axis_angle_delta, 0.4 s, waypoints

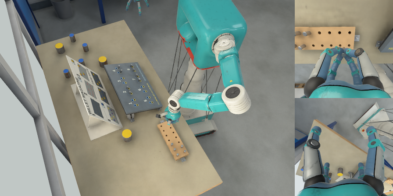R 322 -398 216, 0 0 -100, 0 100 0, 126, tips 0 -73 123, 72 0 123, 0 72 123, -72 0 123. L 339 418 82, 9 2 -100, 81 -58 6, 6, tips 0 9 123, 10 0 123, 0 -10 123, -10 0 122. Base. Camera 625 998 1303, -14 -52 -84, -97 26 0

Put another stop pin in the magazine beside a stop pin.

right position: 0.0 0.0 0.0
left position: 3.4 -15.1 1.6; rotation: 0.13 -0.99 0.03 9.2; gripper: 0.0; thumb: 0.0 -1.6 -1.0; index: -2.2 0.0 -1.5; middle: 0.0 2.5 -1.8; ring: 2.2 0.0 -1.5
base: 0.0 0.0 0.0
